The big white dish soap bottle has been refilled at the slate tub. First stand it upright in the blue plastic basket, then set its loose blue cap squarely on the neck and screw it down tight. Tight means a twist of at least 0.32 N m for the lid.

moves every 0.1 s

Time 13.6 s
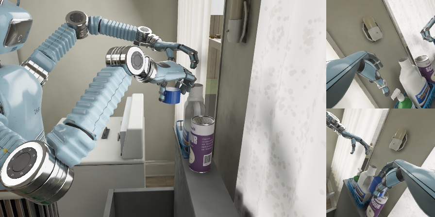C520 R507557441500593537574475563055t517555628i525627628m506627627r489620622l472624606e445568348 L520554520520593468415532541084t516462627i525361627m506360627r489361622l472358606e407514546

R521487535501495498500 L491500544500510501500e508518509
R523486537501495497500 L493500532500507501500
R523486536502496497500 L496499517500505500500
R522488534502497498500 L498499505
R521491533501497498500
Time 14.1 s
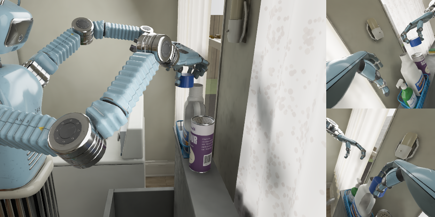C520 R520550462499592539567472569055t517555628i525627628m506627627r489620622l472624606e457563368 L517555533516593466419532549084t516462627i525361627m506360627r489361622l472358606e411521549

R521493533
R520495532501500499500
R519498530
R516502523
R510507514 L500499499
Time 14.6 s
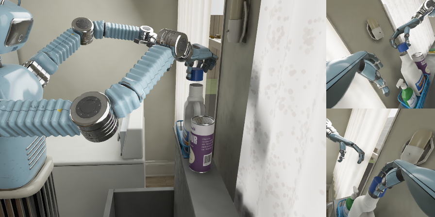C520 R530550478499592539565471570055t517555628i525627628m506627627r489620622l472624606e461557386 L517555533516593466419532549084t516462627i525361627m506360627r489361622l472358606e410520549

R505509506e500500502
hold
hold
hold
R500500500
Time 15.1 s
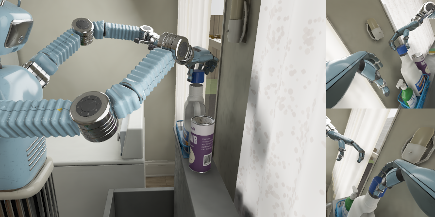C520 R531551479500592539566470569055t517555628i525627628m506627627r489620622l472624606e461557387 L517554532515593466419532549084t516462627i525361627m506360627r489361622l472358606e411521549

hold
hold
L501501500
hold
hold
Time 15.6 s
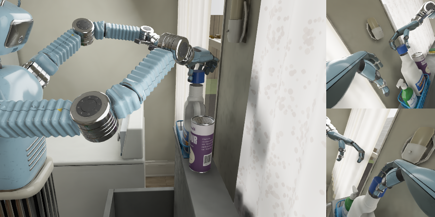C520 R531552479500592539566470569055t517555628i525627628m506627627r489620622l472624606e461557387 L517555533515593466419532549084t516462627i525361627m506360627r489361622l472358606e411521549

hold
R499500500
R499501501501500499500
R499503501
R500505500
R500505500
